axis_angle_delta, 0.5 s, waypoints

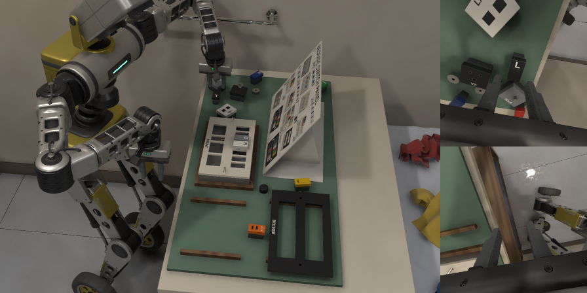R 320 -180 130, 0 0 -100, -94 -34 0, 40. L 261 353 96, -6 23 -97, -96 -28 -1, 38. Base. Camera 1015 -1145 1311, -33 66 -67, 89 45 1

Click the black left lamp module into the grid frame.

right position: 0.0 0.0 0.0
left position: -0.2 0.2 -4.1; rotation: 0.34 0.75 -0.57 1.0
base: 0.0 0.0 0.0
